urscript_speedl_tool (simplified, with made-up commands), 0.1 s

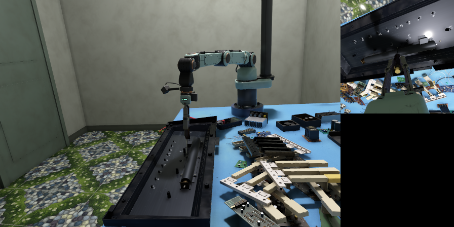R 31 262 757, -9 99 -11, 24 12 96, 14. Camera 391, -3 28 96, 100 10 0

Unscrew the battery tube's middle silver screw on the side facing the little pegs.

speedl(in_tool([0.001, 0.006, 0.000, -0.01, 0.04, 2.23]), a=5)
rq_move(255)
